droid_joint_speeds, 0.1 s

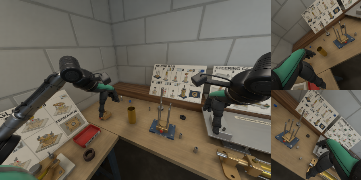R joints 87 42 -58 119 -122 102 -116, 486 -102 1076, 0 0 -100, 100 0 0, 96, tips 15 -12 123, 21 106 124, 4 106 125, -13 107 122, -28 104 102. L joints 36 70 3 134 72 -99 40, 411 293 1083, 0 0 -100, -100 0 0, 96, tips 15 12 123, 21 -106 124, 4 -106 125, -13 -107 122, -28 -104 102. Torso joints 239. Base. Head 24 18. Camera 146 38 1323, 82 38 -42, 40 -92 -5

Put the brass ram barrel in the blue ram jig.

[0.00, 0.00, 0.00, 0.00, 0.00, 0.00, 0.00, 0.00, 0.000, 0.000, 0.000, 0.000, 0.000, 0.000, 0.000, 0.000, 0.000, 0.000, 0.000, 0.000, 0.000, 0.000, 0.000, 0.01, 0.00, -0.02, 0.00, 0.00, 0.00, 0.00, 0.00, 0.000, 0.000, 0.000, 0.000, 0.000, 0.000, 0.000, 0.000, 0.000, 0.000, 0.000, 0.000, 0.000, 0.000, 0.000, 0.000, 0.161, 0.053, -0.06, 0.00, 0.00]
